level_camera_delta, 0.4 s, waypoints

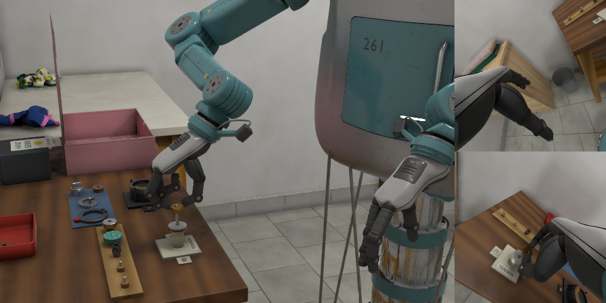R -90 426 916, 2 100 -7, -95 0 -30, 9, tips 18 30 107, 18 63 109, 6 45 63. L 241 406 742, 0 100 0, 75 0 66, 96, tips 15 12 123, 21 -106 124, 4 -106 125. Camera 1306, 0 33 94, 100 0 0

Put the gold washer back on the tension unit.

R500522500500500500491t500506497i501493497m500500500 L500500500
